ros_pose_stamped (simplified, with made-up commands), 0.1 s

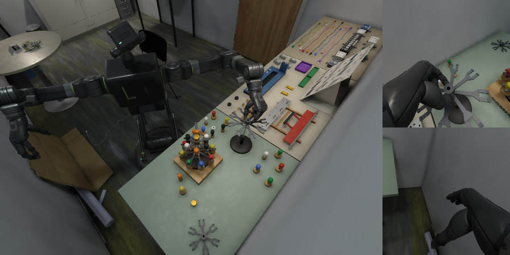R 398 -398 280, 3 20 -98, 99 -15 0, 96, tips 15 -12 123, 21 106 124, 4 106 125, -13 107 122, -28 104 102. L 439 519 220, 16 -36 -92, -92 -38 -2, 11, tips 15 -28 124, 16 -63 126, 6 -45 64, -10 -43 57, -22 -41 52. Base. Camera 939 181 913, -60 7 -80, 20 98 -6
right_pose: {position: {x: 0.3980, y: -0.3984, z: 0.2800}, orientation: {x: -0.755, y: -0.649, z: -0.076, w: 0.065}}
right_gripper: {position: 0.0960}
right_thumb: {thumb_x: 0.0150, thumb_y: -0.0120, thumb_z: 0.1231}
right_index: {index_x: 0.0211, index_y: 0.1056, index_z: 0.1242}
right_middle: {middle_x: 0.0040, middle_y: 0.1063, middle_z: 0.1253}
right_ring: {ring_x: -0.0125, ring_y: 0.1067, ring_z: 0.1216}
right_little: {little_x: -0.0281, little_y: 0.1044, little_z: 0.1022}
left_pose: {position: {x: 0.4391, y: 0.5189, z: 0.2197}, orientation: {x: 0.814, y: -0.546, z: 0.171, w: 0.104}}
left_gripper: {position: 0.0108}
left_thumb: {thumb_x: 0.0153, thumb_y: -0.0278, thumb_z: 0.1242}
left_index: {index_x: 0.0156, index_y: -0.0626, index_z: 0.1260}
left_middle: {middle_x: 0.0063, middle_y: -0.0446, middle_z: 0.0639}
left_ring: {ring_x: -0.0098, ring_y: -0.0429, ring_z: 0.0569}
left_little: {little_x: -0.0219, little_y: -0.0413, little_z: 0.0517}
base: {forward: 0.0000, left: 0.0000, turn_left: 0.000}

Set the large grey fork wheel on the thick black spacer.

right_pose: {position: {x: 0.3980, y: -0.3983, z: 0.2800}, orientation: {x: -0.755, y: -0.649, z: -0.076, w: 0.065}}
right_thumb: {thumb_x: 0.0149, thumb_y: -0.0120, thumb_z: 0.1231}
left_pose: {position: {x: 0.4383, y: 0.5187, z: 0.2180}, orientation: {x: 0.813, y: -0.547, z: 0.173, w: 0.100}}
left_gripper: {position: 0.0000}
left_thumb: {thumb_x: 0.0153, thumb_y: -0.0330, thumb_z: 0.1234}
left_index: {index_x: 0.0158, index_y: -0.0567, index_z: 0.1250}
left_middle: {middle_x: 0.0063, middle_y: -0.0442, middle_z: 0.0664}
left_ring: {ring_x: -0.0099, ring_y: -0.0421, ring_z: 0.0584}
left_little: {little_x: -0.0209, little_y: -0.0403, little_z: 0.0537}
base: {forward: 0.0000, left: -0.0001, turn_left: 0.000}
